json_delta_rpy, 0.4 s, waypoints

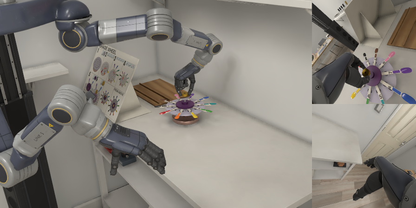R 568 -68 1009, 1 13 -99, 77 63 9, 96, tips 15 -12 123, 21 106 124, 4 106 125, -13 107 122, -28 104 102. L 300 560 925, -1 0 -100, 80 60 0, 12, tips 15 -27 124, 15 -65 126, 6 -45 63, -10 -42 56, -22 -41 51. Base. Camera 1067 -600 1496, -57 71 -41, 80 60 -7

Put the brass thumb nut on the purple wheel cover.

{"right": {"position": {"x": 0.0, "y": 0.2, "z": 0.0}, "rotation": {"roll": 0.1, "pitch": 0.0, "yaw": 0.0}}, "left": {"position": {"x": 1.3, "y": -0.7, "z": -6.8}, "rotation": {"roll": -0.1, "pitch": -0.4, "yaw": 0.9}, "grip": 0.00, "thumb": {"thumb_x": 1.0, "thumb_y": -10.9, "thumb_z": -2.6}, "index": {"index_x": 1.2, "index_y": 10.1, "index_z": -2.6}, "middle": {"middle_x": 0.0, "middle_y": -0.1, "middle_z": 0.0}, "ring": {"ring_x": -0.2, "ring_y": -0.2, "ring_z": -0.4}, "little": {"little_x": 0.4, "little_y": 0.0, "little_z": 0.0}}}
